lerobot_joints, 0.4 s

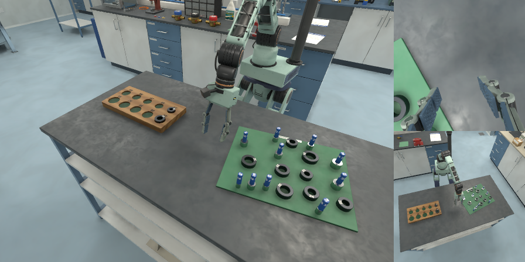R joints -11 43 5 77 -8 47 15, 673 145 88, 25 1 -97, 7 -100 1, 67. Torso joints 335. Base. Camera 1169 498 617, -57 -50 -65, -66 75 -1
{"j1.pos": -11.0, "j2.pos": 42.7, "j3.pos": 4.6, "j4.pos": 76.7, "j5.pos": -8.1, "j6.pos": 46.8, "j7.pos": 14.6, "grip.pos": 48, "t1.pos": 335.0, "forward.pos": 0.0, "left.pos": 0.0, "turn_left.pos": 0.0}

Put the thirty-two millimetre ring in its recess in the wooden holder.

{"j1.pos": -21.5, "j2.pos": 44.0, "j3.pos": 3.8, "j4.pos": 75.4, "j5.pos": -12.3, "j6.pos": 44.6, "j7.pos": 27.3, "grip.pos": 48, "t1.pos": 334.6, "forward.pos": 0.0, "left.pos": 0.0, "turn_left.pos": 0.0}
